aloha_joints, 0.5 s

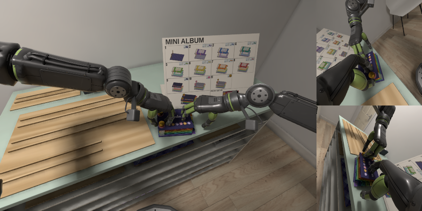R joints 76 56 -81 109 111 -44 -39, 439 -98 850, 7 26 -96, 18 95 26, 67, tips 15 6 124, 23 88 125, 6 88 125, -10 40 66, -21 39 59. L joints 114 38 -119 118 95 -30 9, 407 27 868, 2 -5 -100, -36 93 -5, 26, tips 15 -26 125, 24 -67 126, 6 -67 126, -10 -39 64, -22 -39 59. Torso joints 300. Base. Head 6 46. Camera 99 7 1271, 70 7 -72, 10 -100 0
[1.984, 0.656, -2.069, 2.056, 1.657, -0.524, 0.158, 0.27, 0.015, -0.026, 0.125, 0.024, -0.067, 0.126, 0.006, -0.067, 0.126, -0.010, -0.039, 0.064, -0.022, -0.039, 0.059, 1.323, 0.974, -1.415, 1.904, 1.932, -0.773, -0.686, 0.70, 0.015, 0.006, 0.124, 0.023, 0.088, 0.125, 0.006, 0.088, 0.125, -0.010, 0.040, 0.066, -0.021, 0.039, 0.059, 0.300, 0.000, 0.000, 0.000, 0.100, 0.799]

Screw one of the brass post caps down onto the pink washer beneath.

[2.014, 0.587, -2.060, 2.217, 1.028, -0.800, 1.254, 0.27, 0.014, -0.026, 0.125, 0.024, -0.067, 0.126, 0.006, -0.067, 0.126, -0.010, -0.040, 0.066, -0.022, -0.039, 0.059, 1.327, 0.952, -1.449, 1.889, 1.892, -0.797, -0.655, 0.68, 0.015, 0.006, 0.124, 0.023, 0.088, 0.125, 0.006, 0.083, 0.128, -0.010, 0.040, 0.066, -0.021, 0.039, 0.059, 0.300, 0.000, 0.000, 0.000, 0.100, 0.798]
